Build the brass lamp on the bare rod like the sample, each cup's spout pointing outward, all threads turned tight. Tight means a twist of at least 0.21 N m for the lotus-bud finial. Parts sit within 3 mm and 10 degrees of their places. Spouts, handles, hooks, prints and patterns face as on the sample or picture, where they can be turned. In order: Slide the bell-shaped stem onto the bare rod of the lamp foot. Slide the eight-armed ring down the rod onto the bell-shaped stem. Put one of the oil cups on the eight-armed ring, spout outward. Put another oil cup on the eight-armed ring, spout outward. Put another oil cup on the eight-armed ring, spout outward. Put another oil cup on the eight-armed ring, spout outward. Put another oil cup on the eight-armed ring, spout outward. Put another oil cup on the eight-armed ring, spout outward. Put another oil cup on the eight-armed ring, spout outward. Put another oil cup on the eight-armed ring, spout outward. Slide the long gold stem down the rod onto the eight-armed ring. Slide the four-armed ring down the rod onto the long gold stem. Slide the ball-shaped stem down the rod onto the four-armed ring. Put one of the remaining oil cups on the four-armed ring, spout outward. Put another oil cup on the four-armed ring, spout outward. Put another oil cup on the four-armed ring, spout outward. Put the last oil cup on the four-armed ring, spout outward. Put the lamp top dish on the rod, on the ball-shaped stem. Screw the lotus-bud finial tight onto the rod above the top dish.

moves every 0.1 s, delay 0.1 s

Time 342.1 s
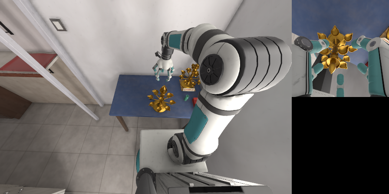C556 R531623383501600499591499459085t500450646i548484646m529541647r471541646l453485646e543526288

hold
hold
hold
hold
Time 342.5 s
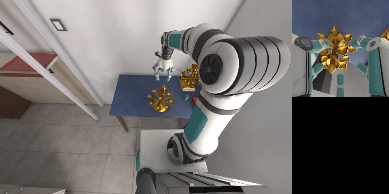C556 R531623383501600499591499459085t500450646i548484646m529541647r471541646l453485646e543526288

hold
hold
hold
hold
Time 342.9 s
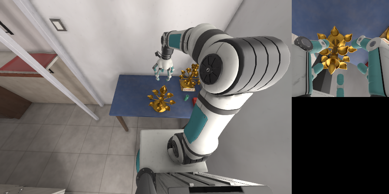C556 R531623383501600499591499459085t500450646i548484646m529541647r471541646l453485646e543526288

hold
hold
hold
hold
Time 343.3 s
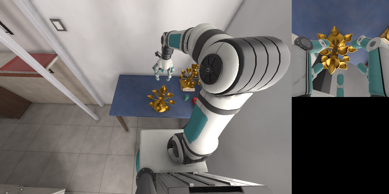C556 R531623383501600499591499459085t500450646i548484646m529541647r471541646l453485646e543526288

done
